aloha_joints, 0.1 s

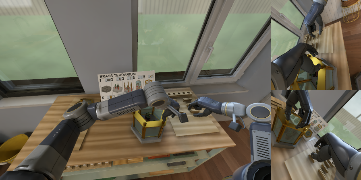R joints 91 42 -54 106 85 -85 -41, 420 -349 203, 28 20 -94, 76 54 35, 13, tips 15 27 124, 15 66 125, 7 43 74, -10 40 66, -21 40 59. L joints -9 74 -68 87 55 -78 29, 392 -200 215, -1 0 -100, -50 86 0, 35, tips 14 -23 123, 23 -74 125, 6 -73 125, -10 -40 66, -21 -40 60. Torso joints 580. Base. Camera 113 -8 650, 75 -7 -65, -9 -100 0
[-0.153, 1.298, -1.186, 1.518, 0.955, -1.358, 0.498, 0.37, 0.014, -0.023, 0.123, 0.023, -0.074, 0.125, 0.006, -0.073, 0.125, -0.010, -0.040, 0.066, -0.021, -0.040, 0.060, 1.595, 0.738, -0.934, 1.845, 1.487, -1.491, -0.718, 0.13, 0.015, 0.027, 0.124, 0.015, 0.066, 0.125, 0.007, 0.043, 0.074, -0.010, 0.040, 0.066, -0.021, 0.040, 0.059, 0.580, 0.000, 0.000, 0.000]

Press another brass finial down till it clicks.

[-0.141, 1.288, -1.202, 1.530, 0.945, -1.341, 0.505, 0.44, 0.016, -0.016, 0.126, 0.024, -0.073, 0.125, 0.006, -0.073, 0.125, -0.011, -0.040, 0.066, -0.021, -0.040, 0.060, 1.592, 0.742, -0.932, 1.843, 1.488, -1.490, -0.716, 0.13, 0.015, 0.027, 0.124, 0.015, 0.066, 0.125, 0.007, 0.043, 0.074, -0.010, 0.040, 0.065, -0.021, 0.040, 0.059, 0.579, 0.000, 0.000, 0.000]
